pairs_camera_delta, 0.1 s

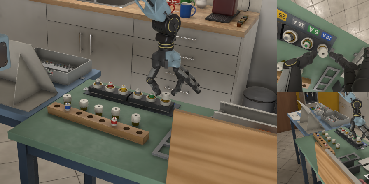R 111 -6 1563, 3 90 43, 100 -1 -5, 39, tips 0 -32 175, 30 124 157, 0 30 178, -30 124 157. Camera 742, 5 -90 -43

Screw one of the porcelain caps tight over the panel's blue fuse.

position x=+0 y=+0 z=+0 rotation rx=+1.3 ry=-21.2 rz=-9.9 grip=+1 thumb thumb_x=+0 thumb_y=+0 thumb_z=+0 index index_x=+0 index_y=-1 index_z=+1 middle middle_x=+0 middle_y=+0 middle_z=+0 ring ring_x=+0 ring_y=-1 ring_z=+1
